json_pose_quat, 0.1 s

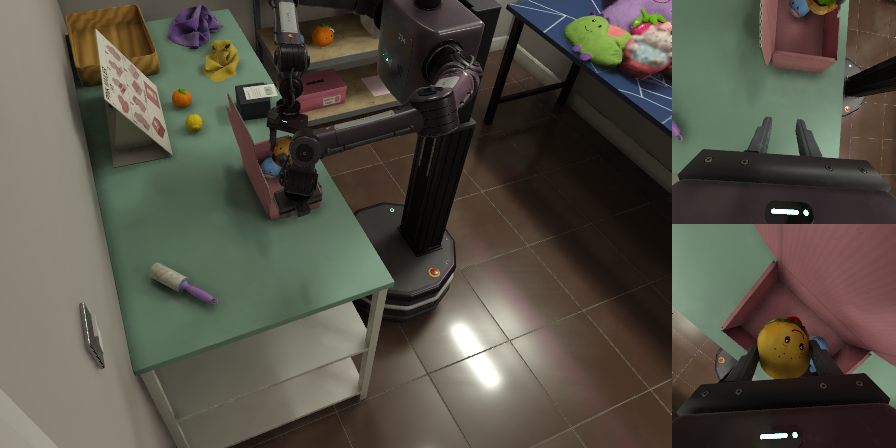R 482 14 944, 14 15 -98, 74 -68 0, 70. L 555 296 991, -9 -39 -91, -100 0 9, 34. Base. Camera 878 1194 2015, -29 -60 -75, -92 40 4
{"right": {"position": [0.482, 0.014, 0.944], "rotation": [0.041, -0.911, -0.400, -0.095], "gripper": 0.070}, "left": {"position": [0.555, 0.296, 0.991], "rotation": [0.175, 0.698, -0.686, 0.110], "gripper": 0.034}, "base": [0.000, 0.000, 0.000]}

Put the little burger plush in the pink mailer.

{"right": {"position": [0.495, 0.057, 0.928], "rotation": [0.043, -0.904, -0.416, -0.094], "gripper": 0.069}}
